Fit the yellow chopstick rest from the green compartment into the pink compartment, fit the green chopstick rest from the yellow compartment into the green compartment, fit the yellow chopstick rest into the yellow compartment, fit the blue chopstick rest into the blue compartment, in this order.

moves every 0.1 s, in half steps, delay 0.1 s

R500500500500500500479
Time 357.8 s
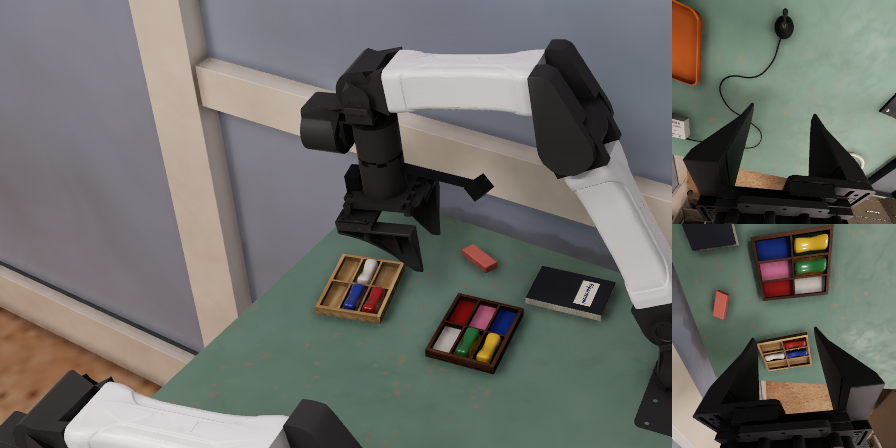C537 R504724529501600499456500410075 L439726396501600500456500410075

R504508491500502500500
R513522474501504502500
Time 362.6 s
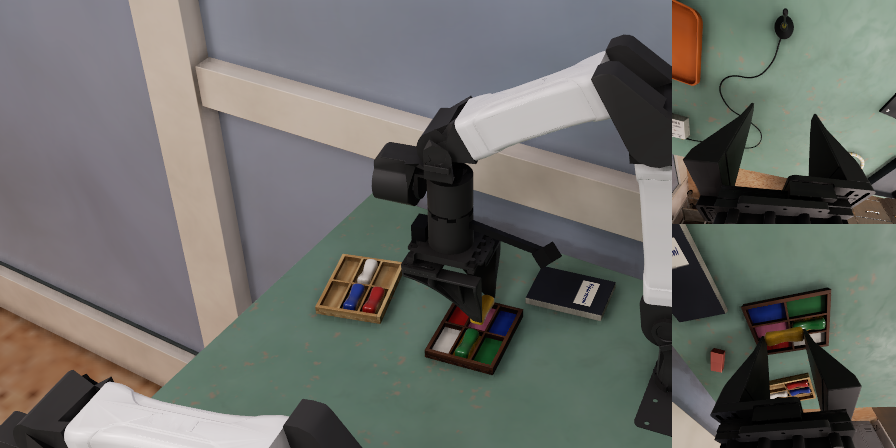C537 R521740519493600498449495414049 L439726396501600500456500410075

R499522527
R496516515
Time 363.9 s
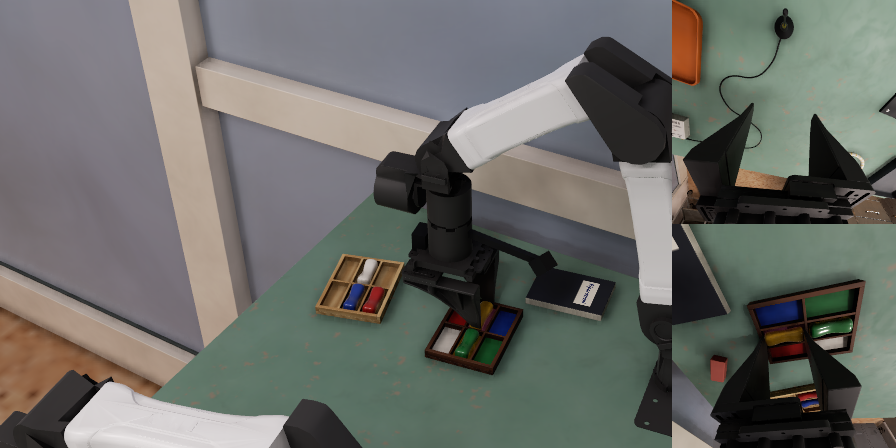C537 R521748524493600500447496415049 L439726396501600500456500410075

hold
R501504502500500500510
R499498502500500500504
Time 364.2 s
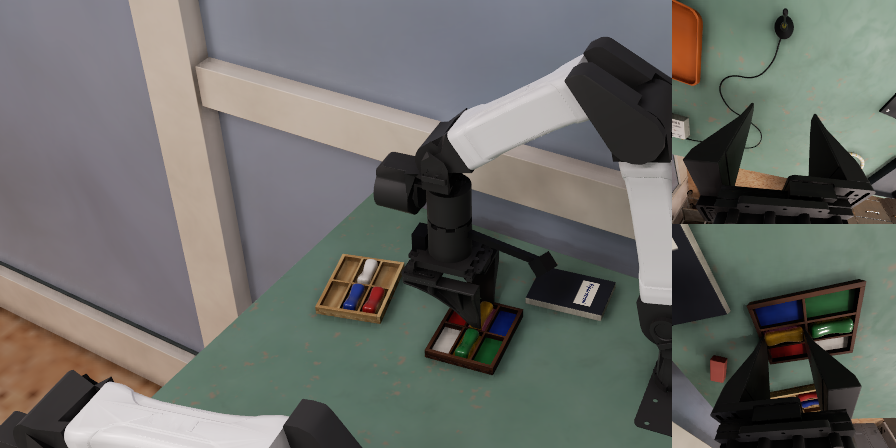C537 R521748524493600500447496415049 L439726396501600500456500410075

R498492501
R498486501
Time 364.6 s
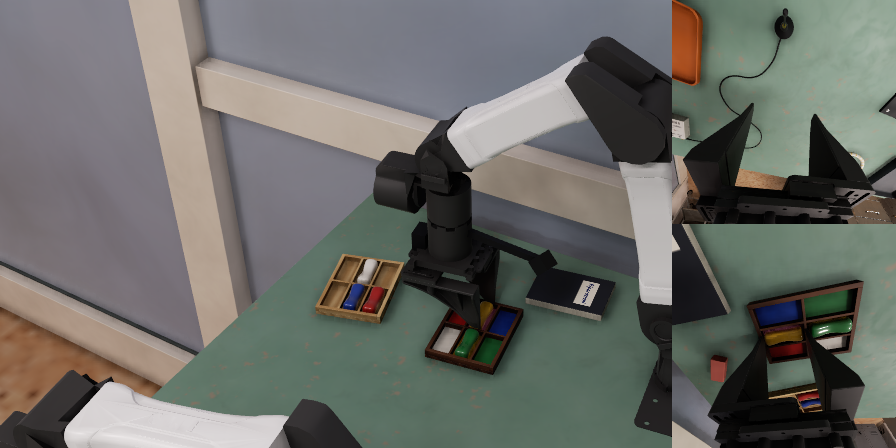C537 R521747523494600499448496415053 L439726396501600500456500410075

R478470459502502501500
R472482449
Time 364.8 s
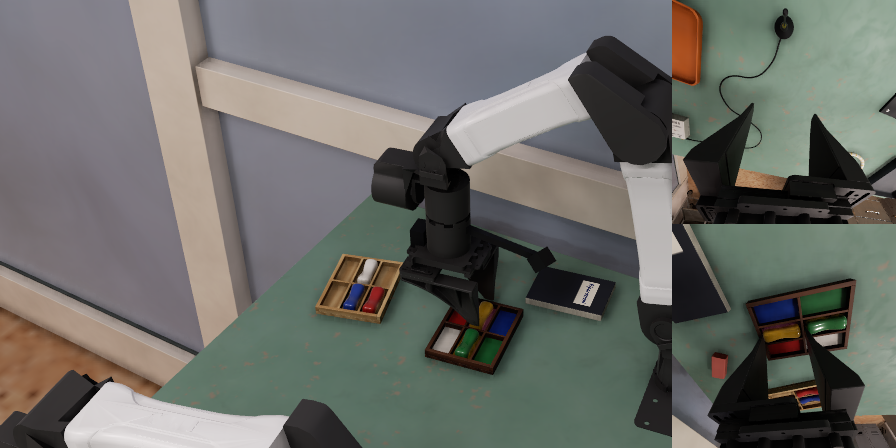C537 R521744522494600499447496415053 L439726396501600500456500410075

R473498452500504500500
R478508459
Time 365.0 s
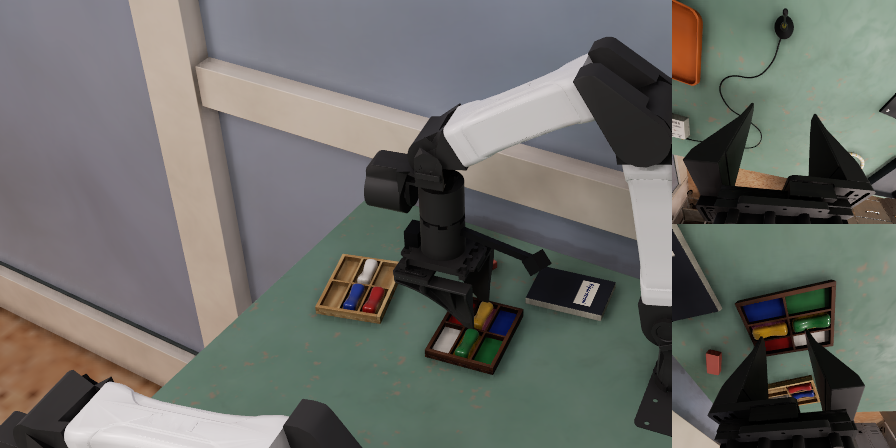C537 R518743517494600500447496415053 L439726396501600500456500410075

R483514469
R489516479
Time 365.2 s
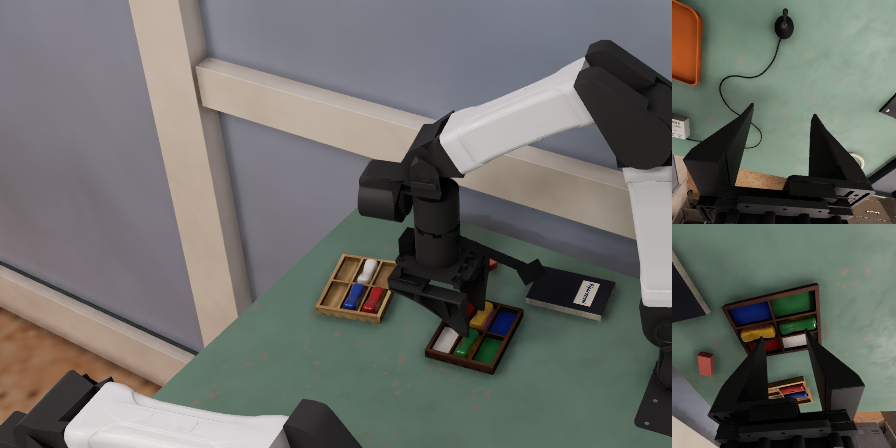C537 R516743513494600499446496416053 L439726396501600500456500410075

R495514486
hold
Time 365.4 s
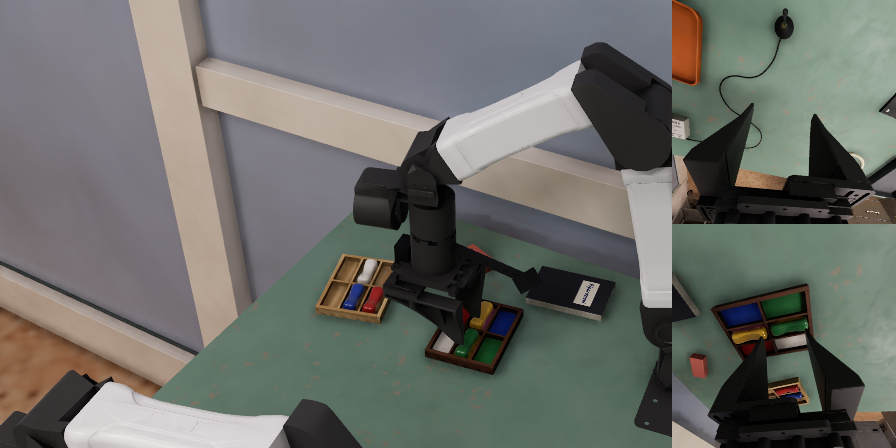C537 R515744511493600499446496416053 L439726396501600500456500410075

hold
hold
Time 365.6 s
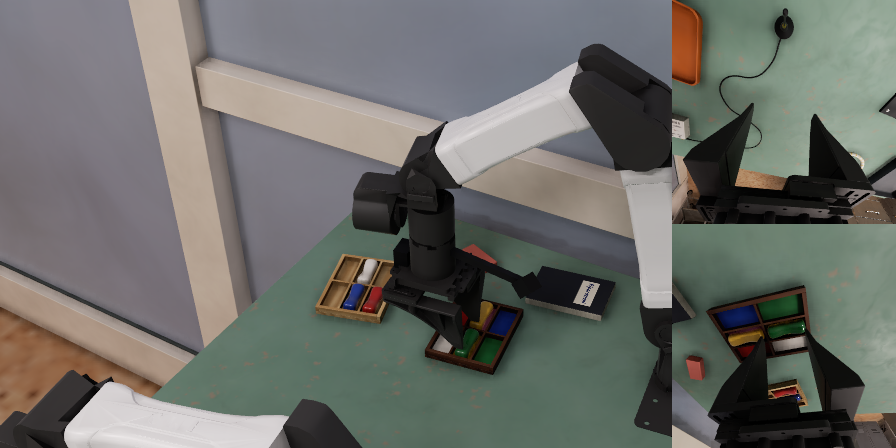C537 R515745511493600499446496416053 L439726396501600500456500410075

R501506496
R502508492
R503510490498498499500
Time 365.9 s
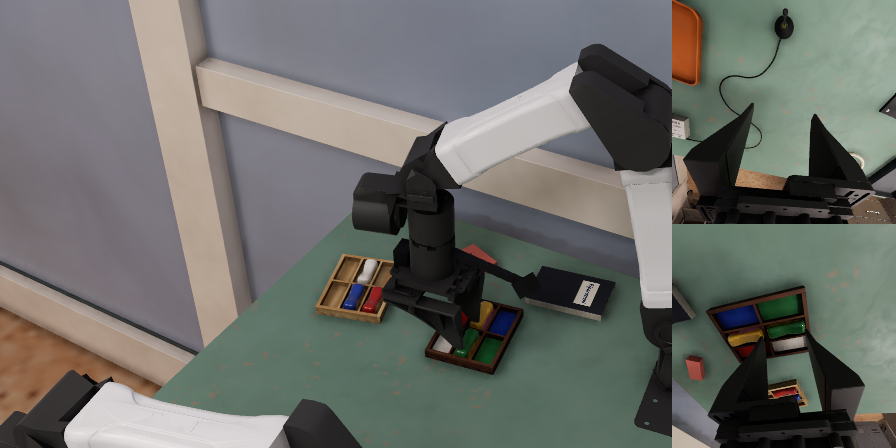C537 R515745510493600499446496416053 L439726396501600500456500410075

R502510492
R502506494
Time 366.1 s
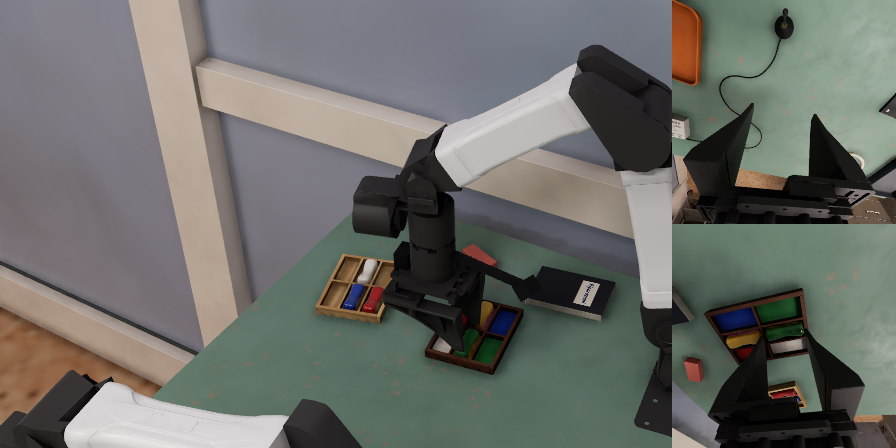C537 R515745510493600499446495416053 L439726396501600500456500410075

hold
hold
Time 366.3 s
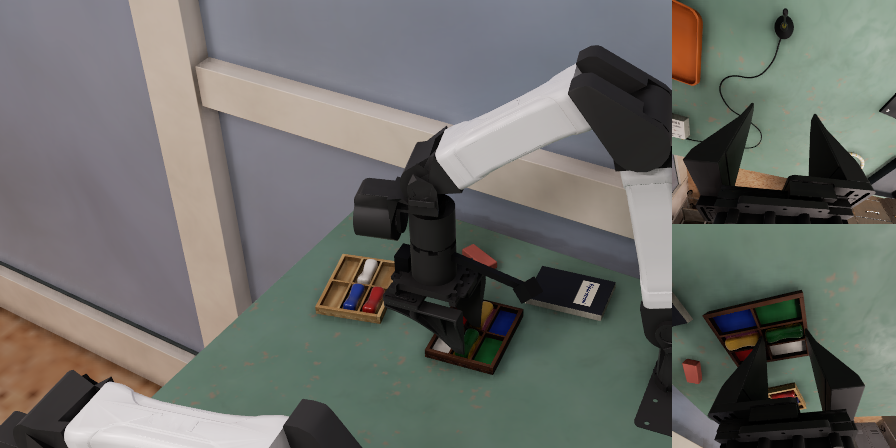C537 R515746509493600499446495416053 L439726396501600500456500410075

hold
R501506496500496500500
R501510496498492499500
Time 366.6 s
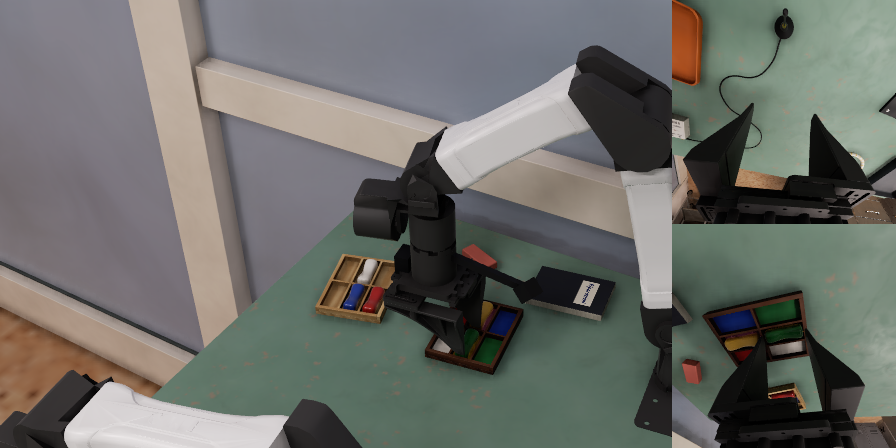C537 R515746509493600499446495416053 L439726396501600500456500410075

R501514498
R499514498
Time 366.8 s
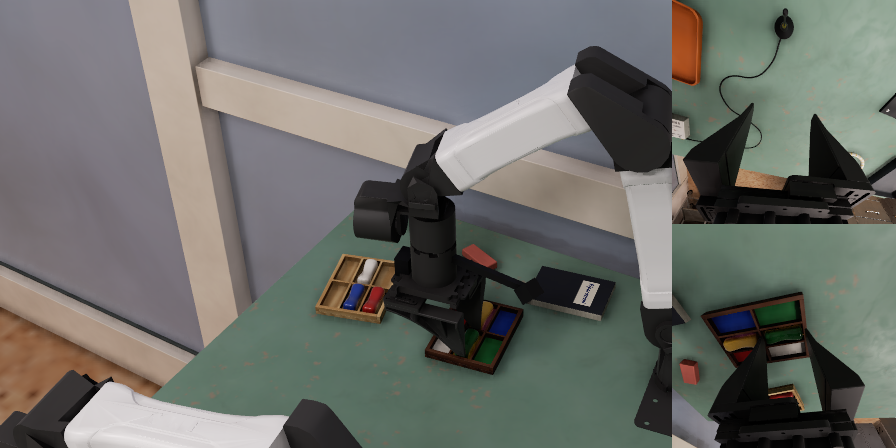C537 R515747509493600498448495415053 L439726396501600500456500410075

R499512496
R501508498500498500500
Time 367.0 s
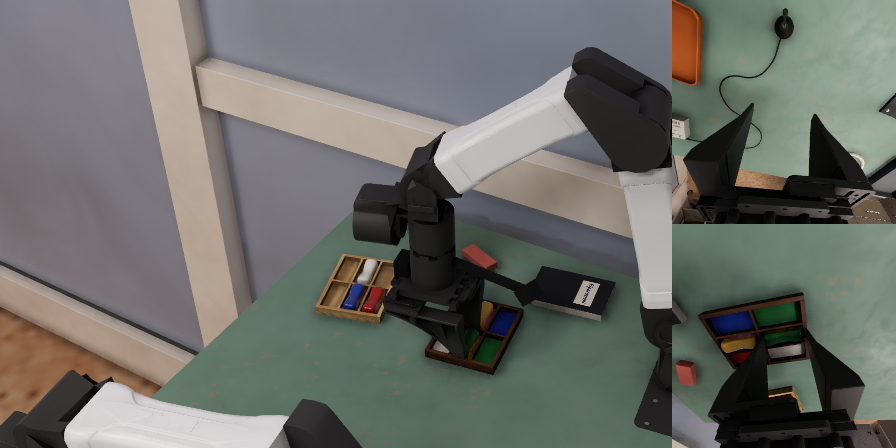C537 R515748509494600498449495414053 L439726396501600500456500410075

R501506498
hold
R501506498500500500491
hold
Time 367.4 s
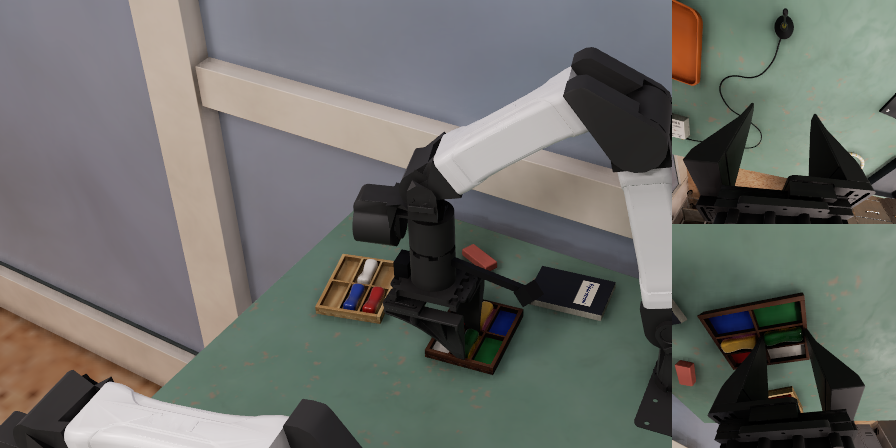C537 R515748509493600498449495414053 L439726396501600500456500410075

hold
hold
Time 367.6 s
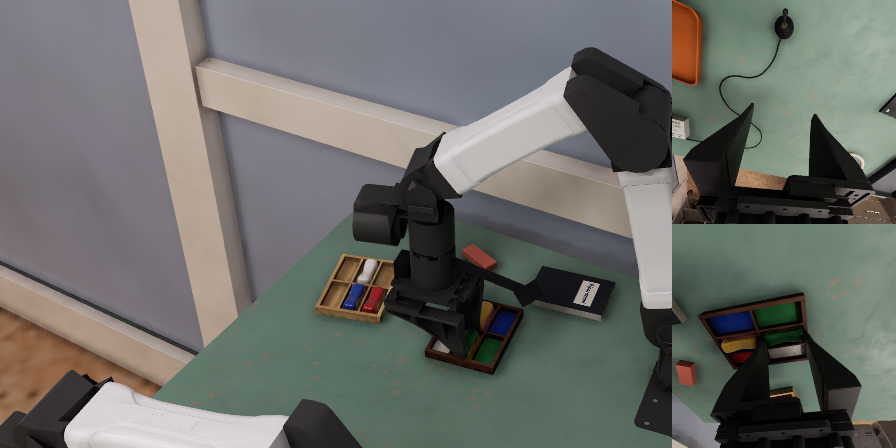C537 R515748509494600498449495414049 L439726396501600500456500410075

R499504498500498500494
R498498499
R496488499
R496470499
R501456498499500502500
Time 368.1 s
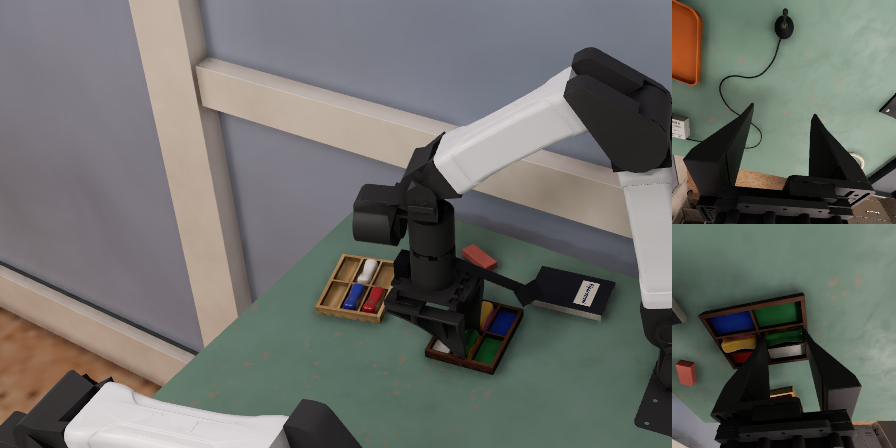C537 R515747509494600498449495414049 L439726396501600500456500410075

R515458491
R529474485501500502500
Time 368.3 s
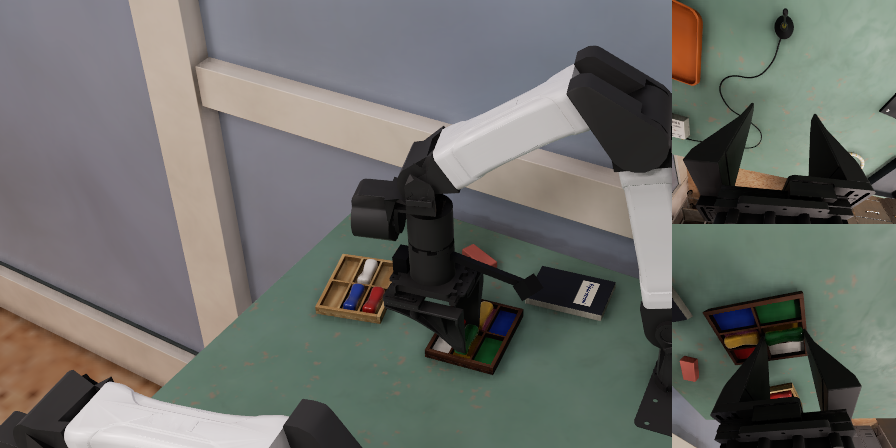C537 R515744509494600498449495414049 L439726396501600500456500410075

R532492488
R532508488500502500500
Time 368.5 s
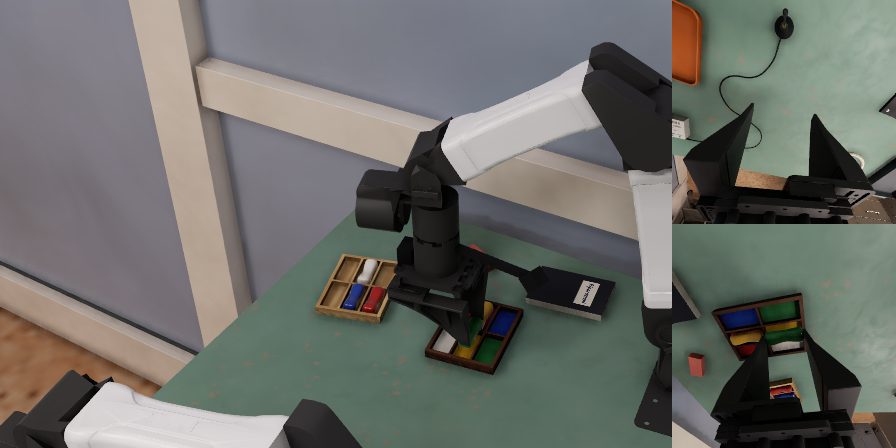C537 R517741508493600498449495414049 L439726396501600500456500410075

R523516491
R514518493
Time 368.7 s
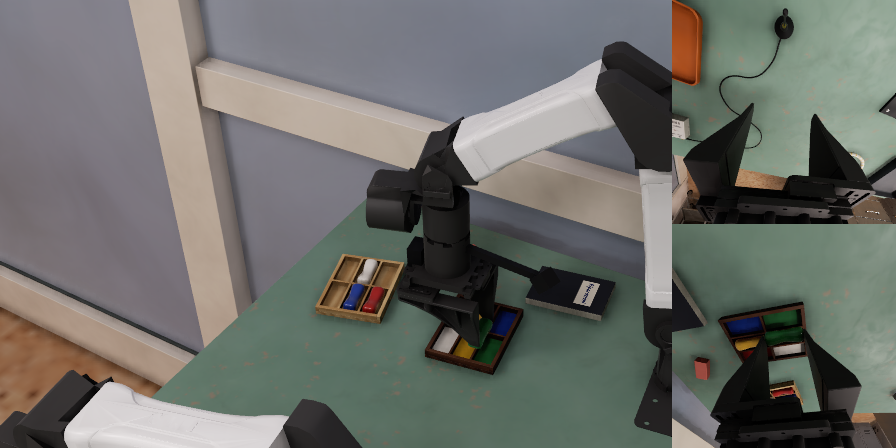C537 R519741507493600498449495414049 L439726396501600500456500410075

R505512495
R502506499
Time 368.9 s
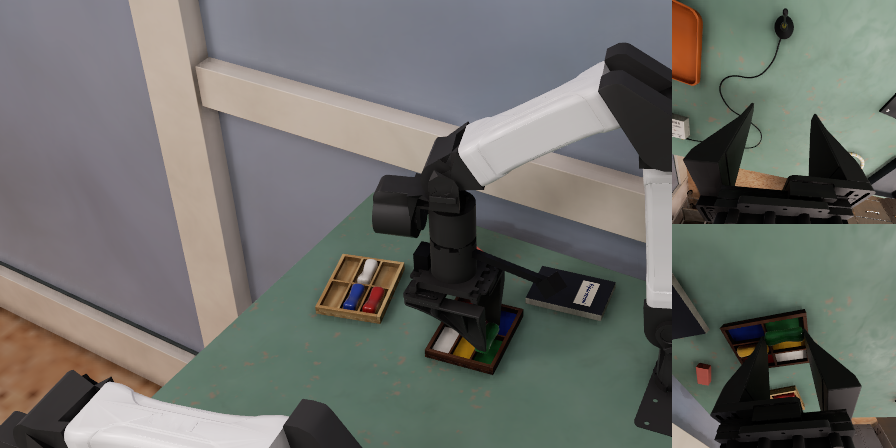C537 R522743507494600498448495415049 L439726396501600500456500410075

hold
hold
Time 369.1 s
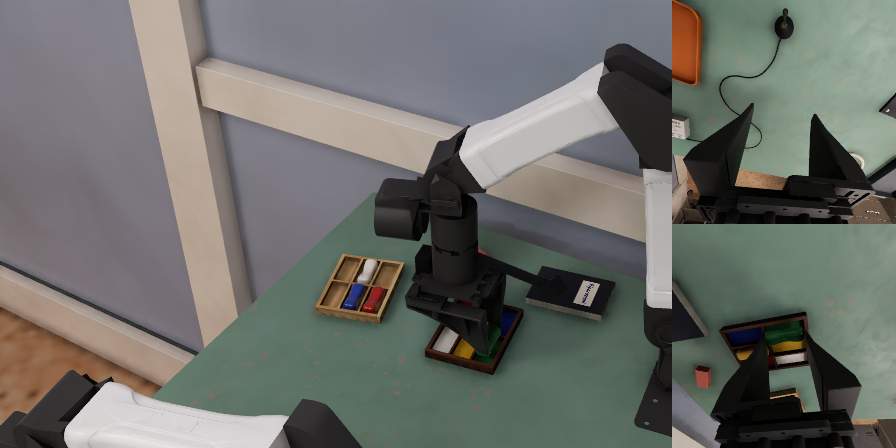C537 R522744507494600498448495415049 L439726396501600500456500410075

R499504498
R500510500
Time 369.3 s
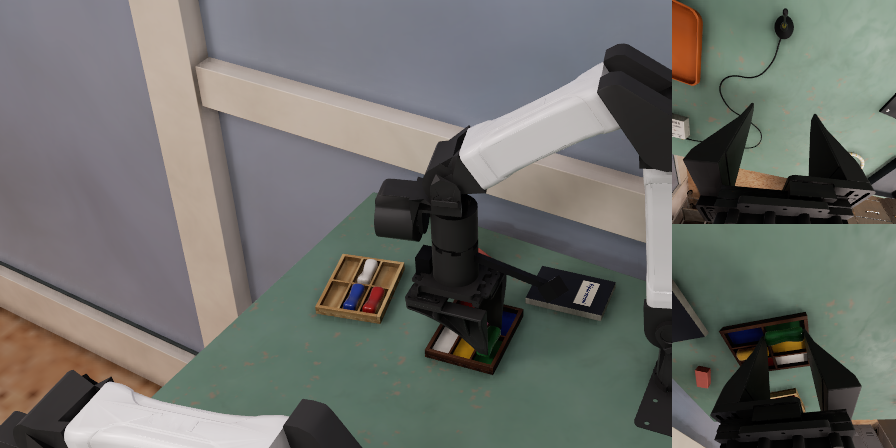C537 R522744507494600498448495415049 L439726396501600500456500410075

R500514500
R500516500
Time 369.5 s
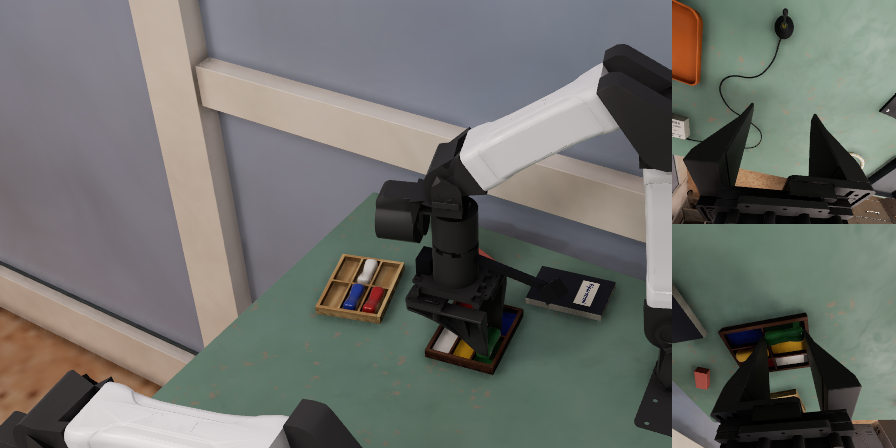C537 R522745507493600498448495415049 L439726396501600500456500410075

R500518500
R501520498
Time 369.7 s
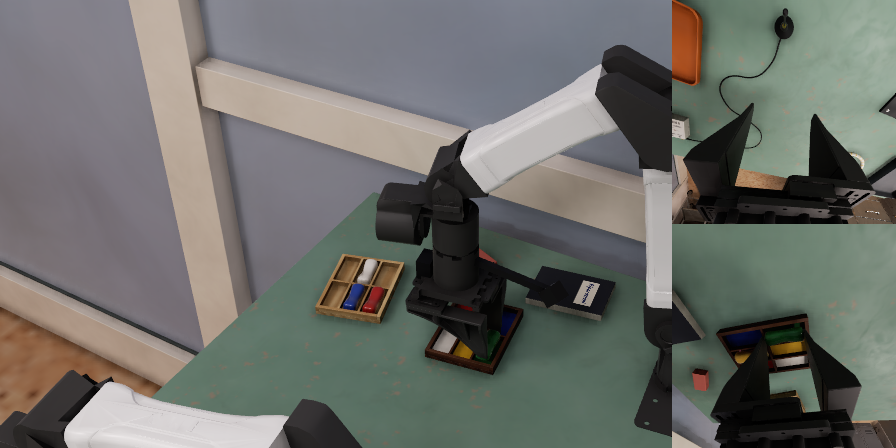C537 R522746507493600498448495415049 L439726396501600500456500410075

hold
hold
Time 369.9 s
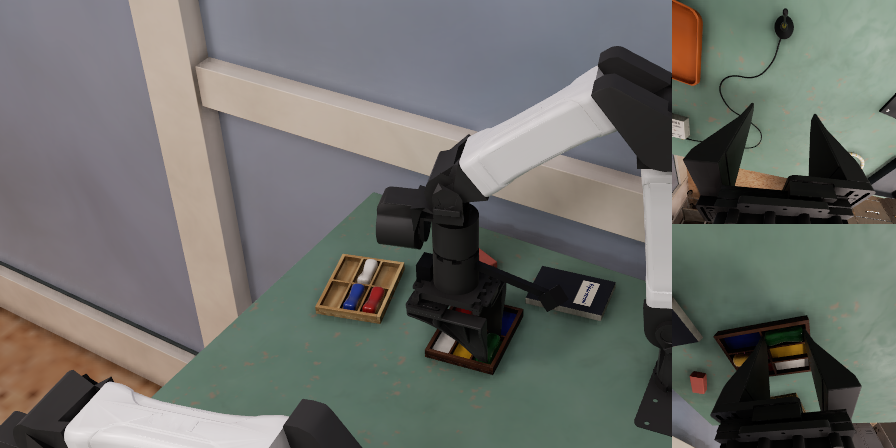C537 R522748507493600499448495415049 L439726396501600500456500410075

R501512498
R501516498
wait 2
R500508500500500500510
R498498499500500500504
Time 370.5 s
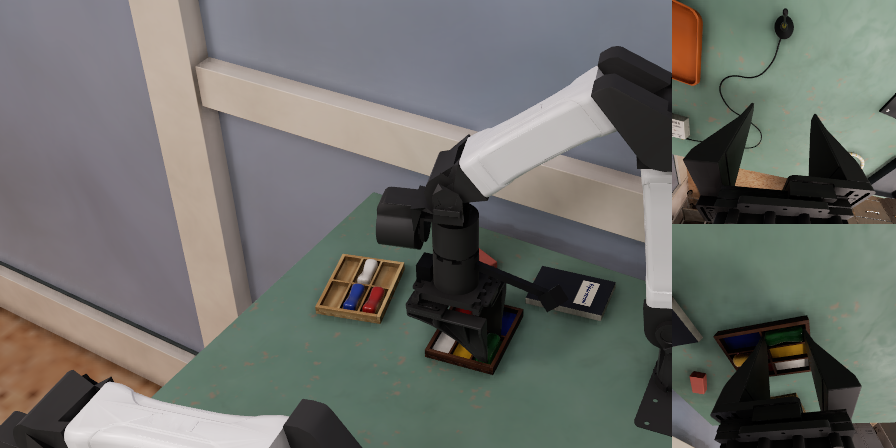C537 R522748507493600499448495415049 L439726396501600500456500410075

R498494499
R497488503
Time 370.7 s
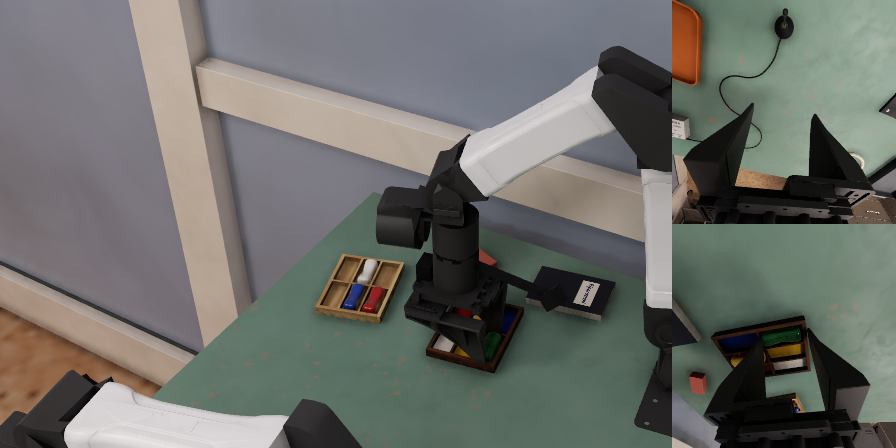C537 R522747506493600498448495415053 L439726396501600500456500410075

R493476511
R493466519
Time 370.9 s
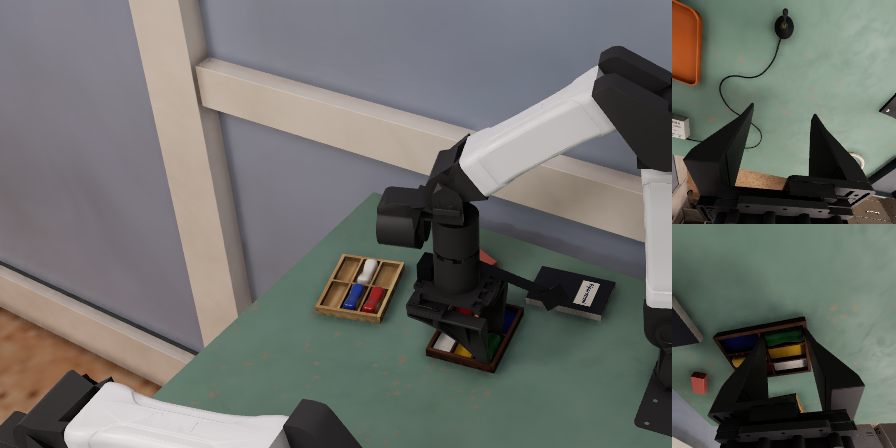C537 R522747507494600498448495415053 L439726396501600500456500410075

R495468536
R495478550
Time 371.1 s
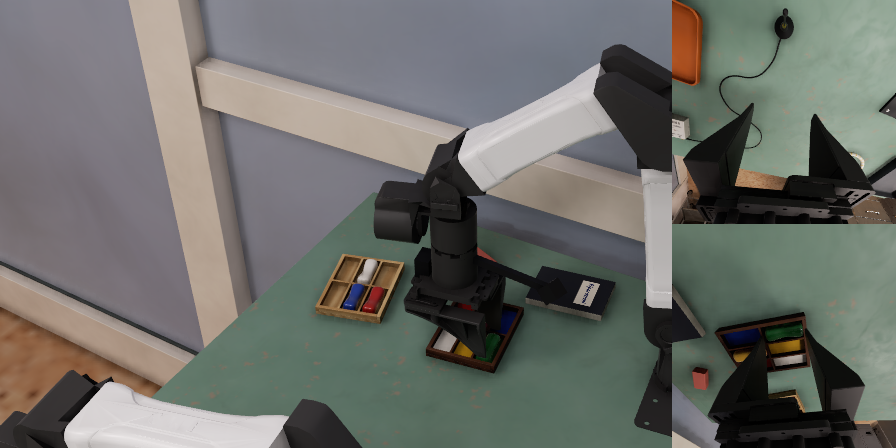C537 R522744508493600498448495415053 L439726396501600500456500410075

R496488557
R496498555
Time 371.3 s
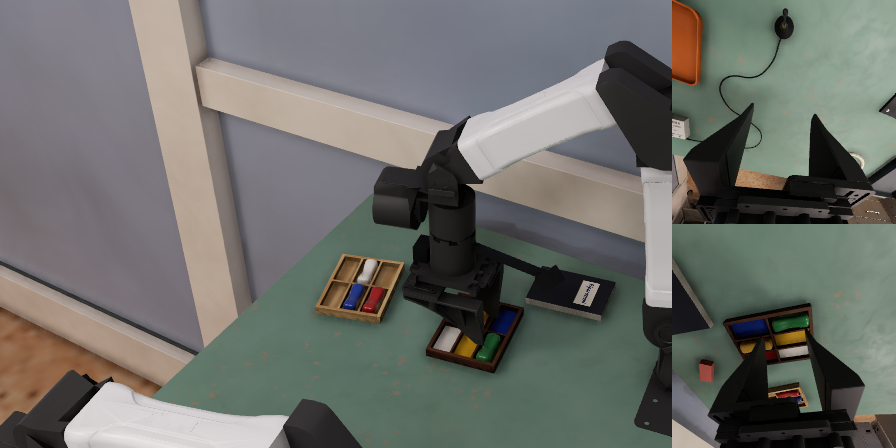C537 R521742512493600499448495415053 L439726396501600500456500410075

R498508549499500498500
R501514544
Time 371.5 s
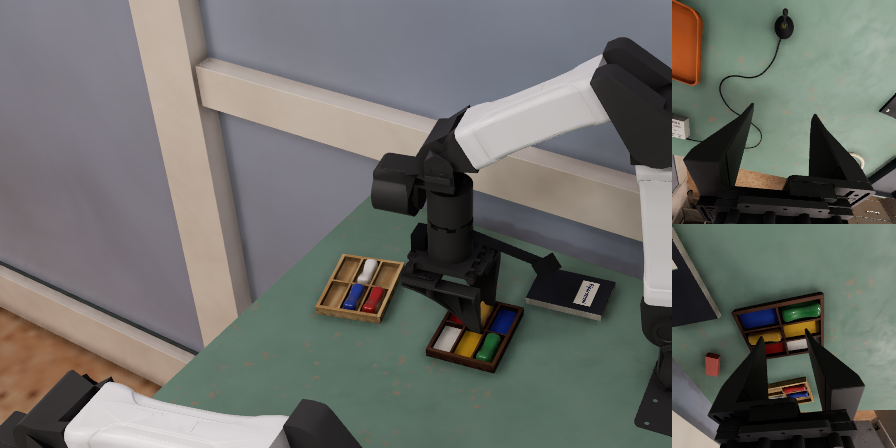C537 R521742517492600499448495415053 L439726396501600500456500410075

R502518532
R501516521
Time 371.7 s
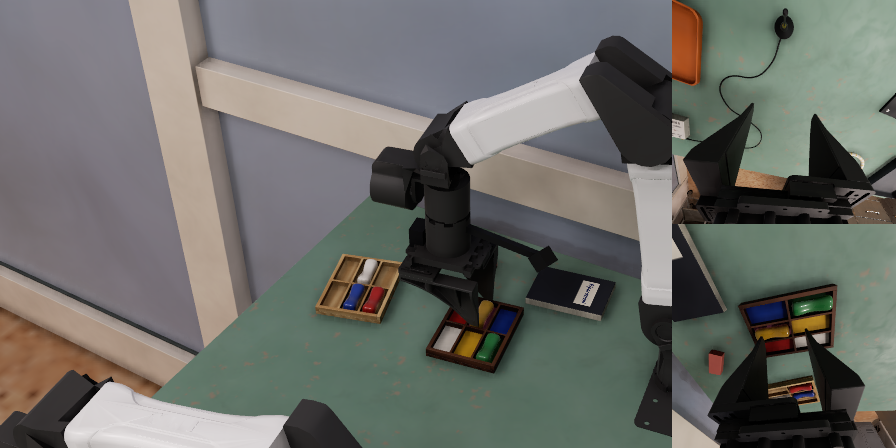C537 R521743520493600499448495414053 L439726396501600500456500410075

hold
R498506506
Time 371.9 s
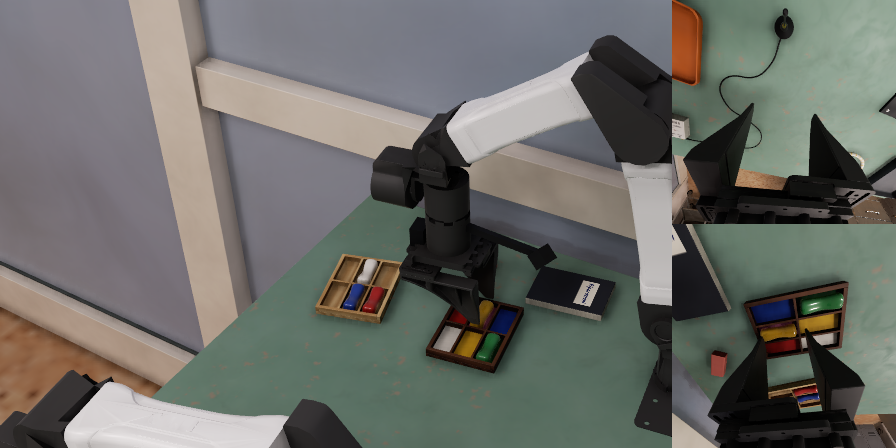C537 R521745523494600499448496415053 L439726396501600500456500410075

hold
hold
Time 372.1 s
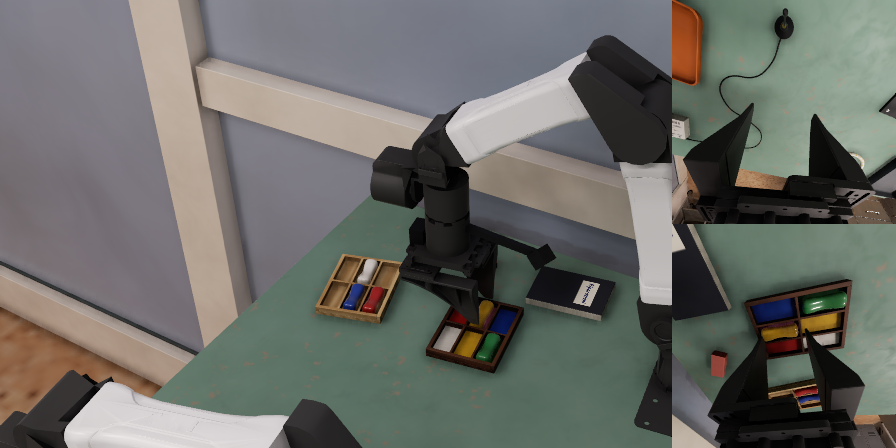C537 R521745523494600499448496415053 L439726396501600500456500410075

R501504502500502500500
R503508505
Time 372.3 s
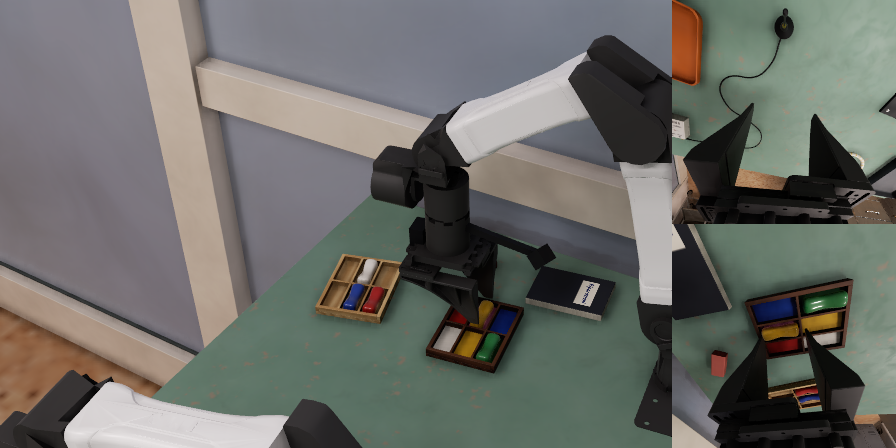C537 R521745523494600499448496415053 L439726396501600500456500410075

R504508507500504500500
R506508508
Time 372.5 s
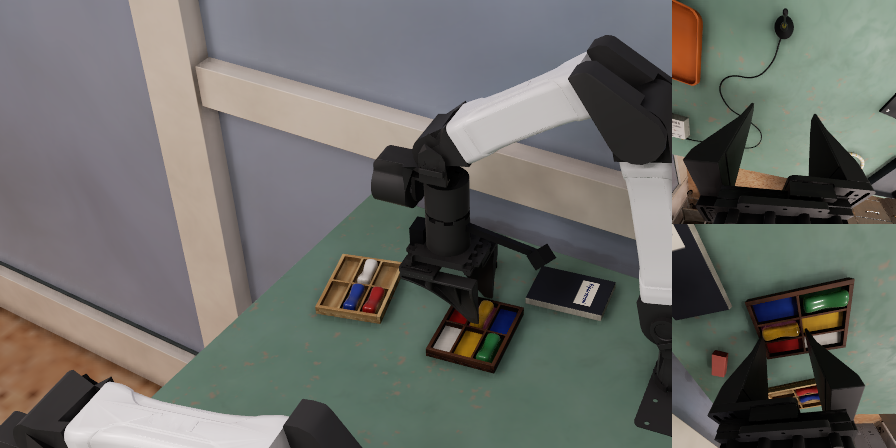C537 R521745524493600499448496415053 L439726396501600500456500410075

hold
R503504503500502500500
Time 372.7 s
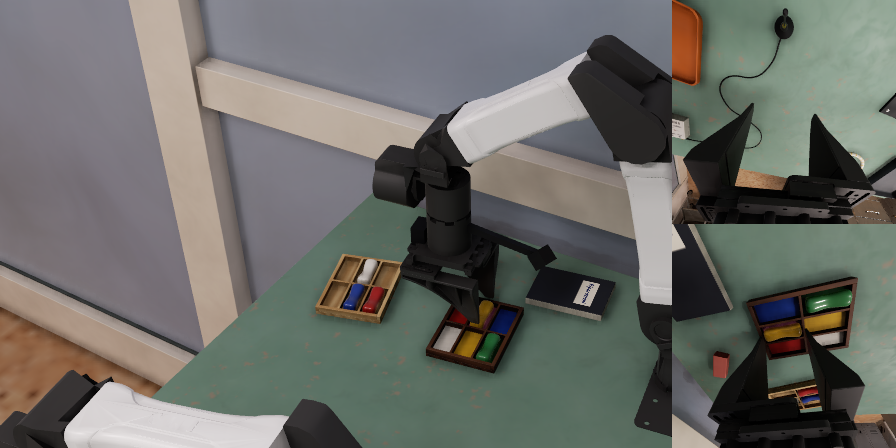C537 R521745524493600499447496415053 L439726396501600500456500410075

hold
hold
R502506499502498501500
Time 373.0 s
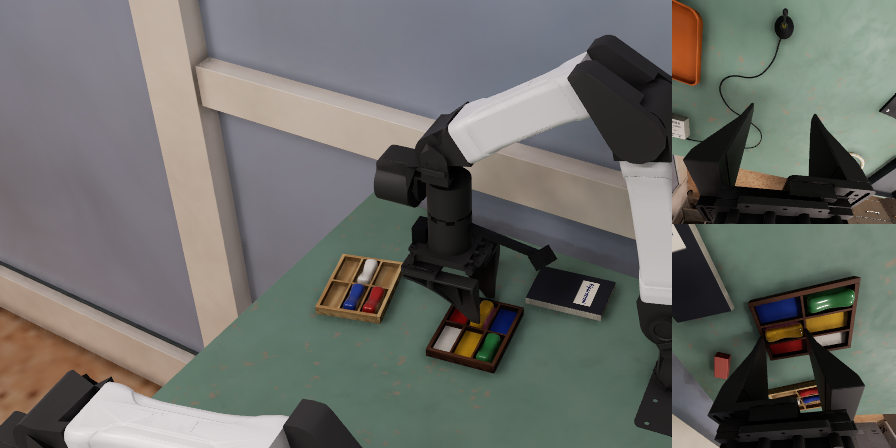C537 R521746525493600499447496416053 L439726396501600500456500410075

R501508498502496499500
R501512498
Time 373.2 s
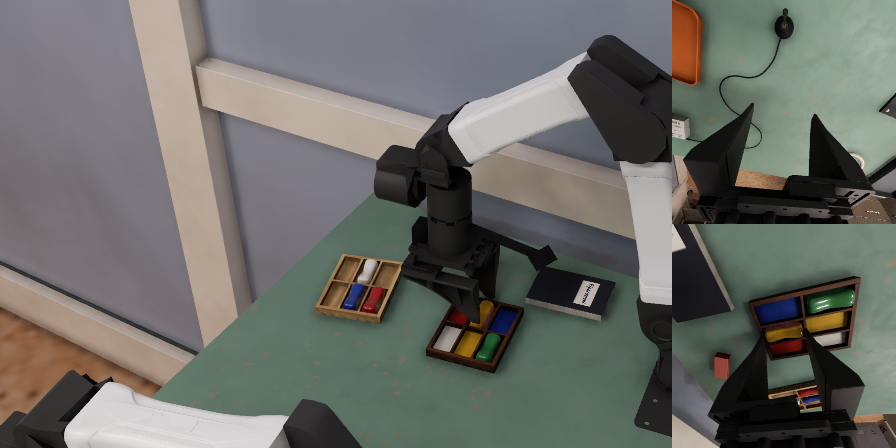C537 R521746524493600500447496415053 L439726396501600500456500410075

R499514498
hold
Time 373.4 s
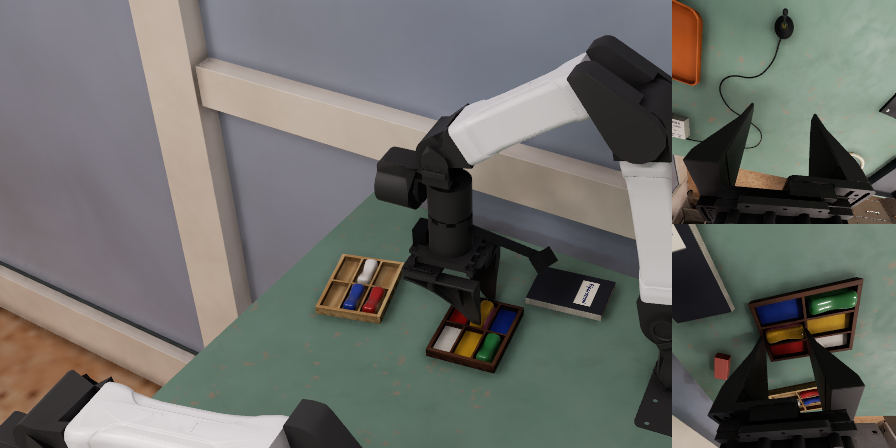C537 R521747524493600500448497415053 L439726396501600500456500410075

hold
R502506501
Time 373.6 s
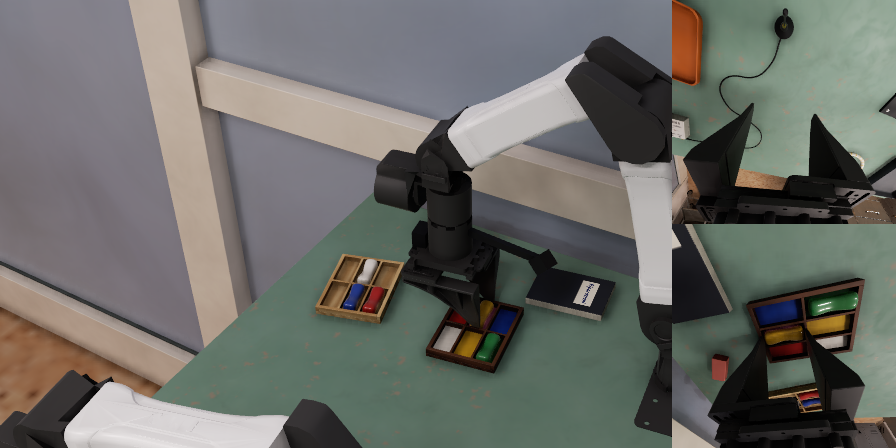C537 R521748524493600500448497415053 L439726396501600500456500410075

hold
hold
hold
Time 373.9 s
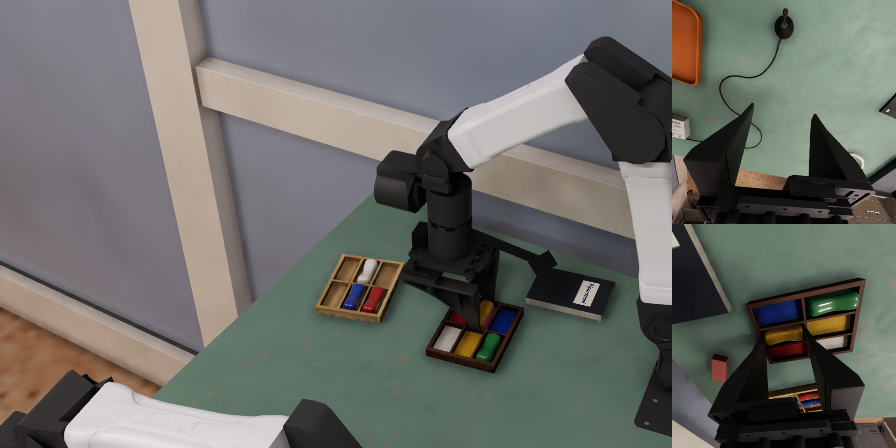C537 R521748524493600500448497415053 L439726396501600500456500410075

R502506499
hold
R504508501501500498491
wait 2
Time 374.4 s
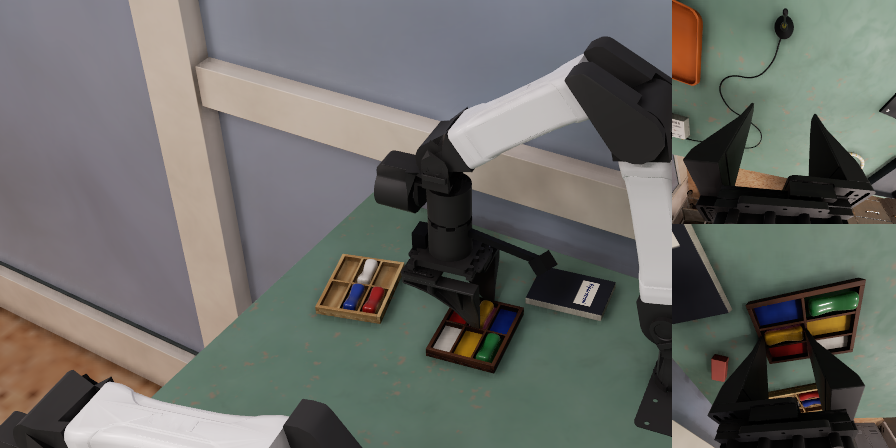C537 R521748524493600500448497415049 L439726396501600500456500410075

hold
R502506499500498500495
R502498501500500500500
R500488500
R499470498
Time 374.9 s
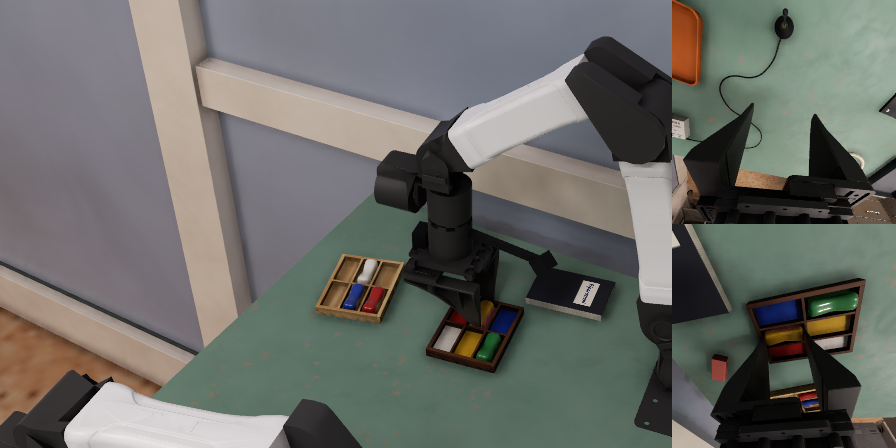C537 R521748524493600500448496415049 L439726396501600500456500410075

R493454494
R484454481
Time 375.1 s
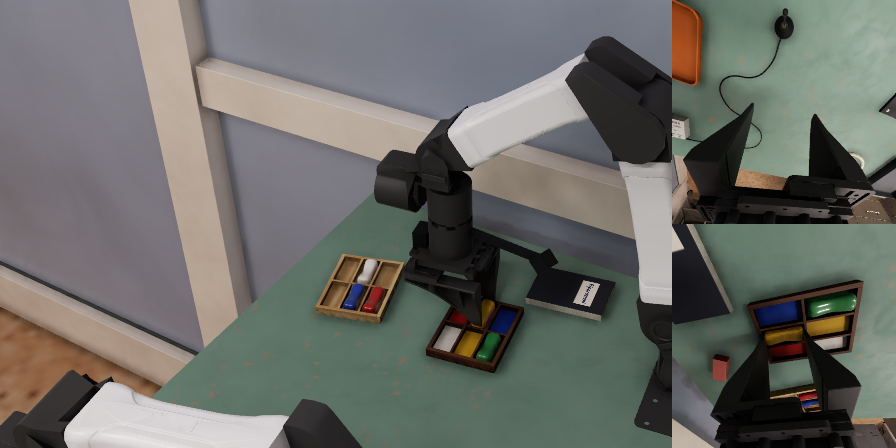C537 R522746524494600500448497415049 L439726396501600500456500410075

R479466463
R477482455
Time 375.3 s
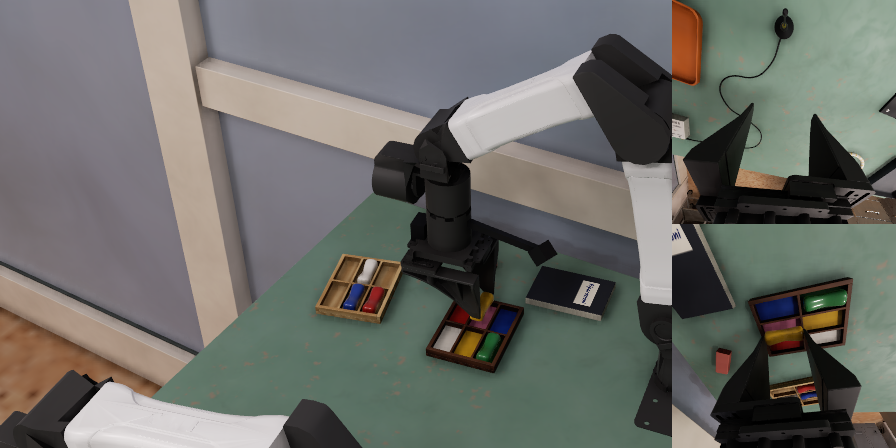C537 R521742523494600500448497415049 L439726396501600500456500410075

R477494453500500500500
R478504457
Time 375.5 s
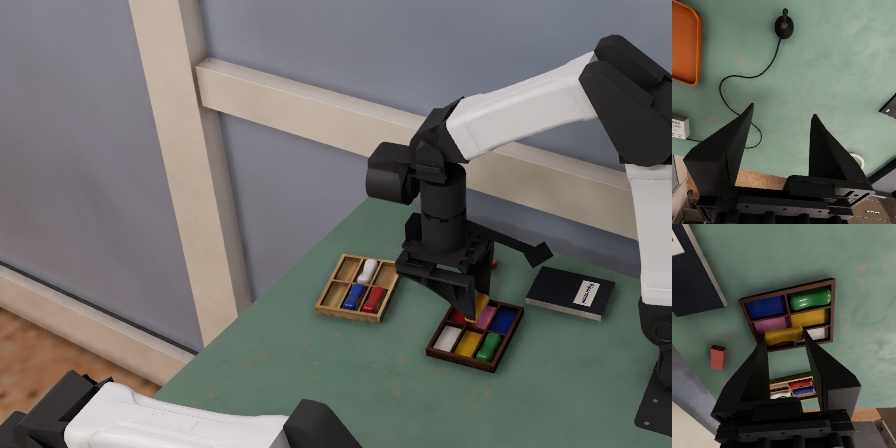C537 R519741519494600500448497415049 L439726396501600500456500410075

R481514462
R486520474
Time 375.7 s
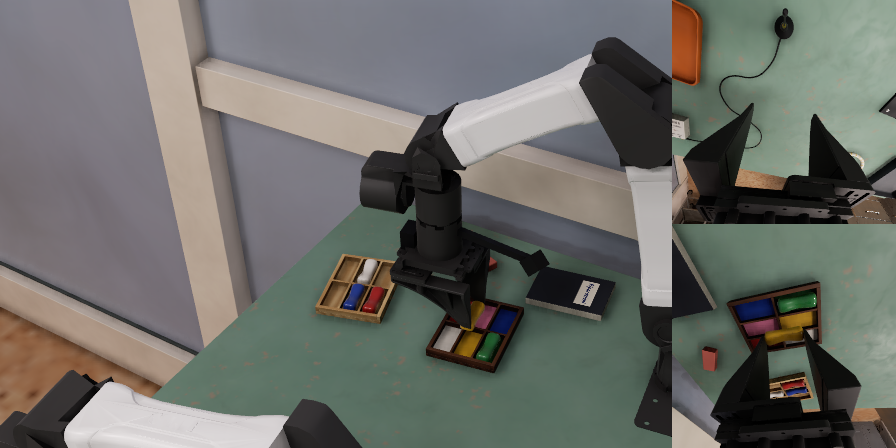C537 R517741515493600500448496415049 L439726396501600500456500410075

R494522484
hold
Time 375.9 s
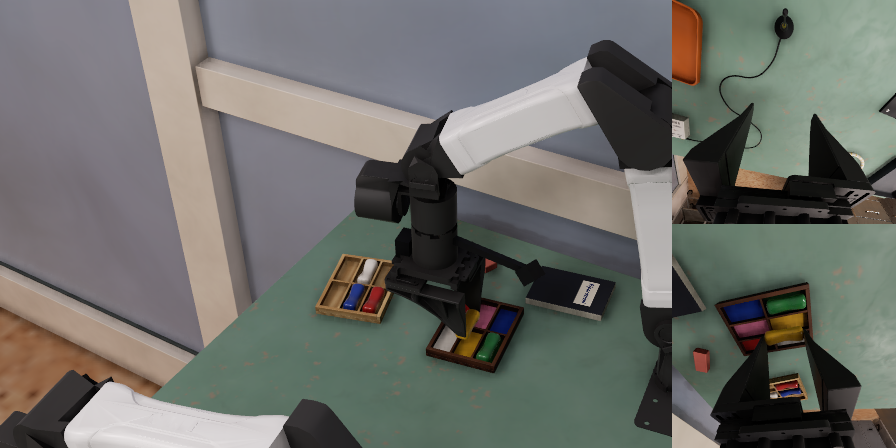C537 R515742512493600500448496415049 L439726396501600500456500410075

R501508496501498498500
hold
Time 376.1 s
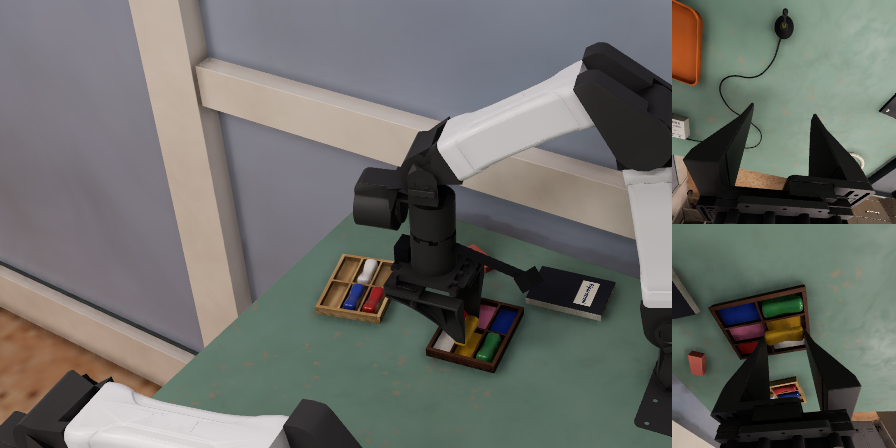C537 R515744511493600500448496415049 L439726396501600500456500410075

hold
R503508497498498499500
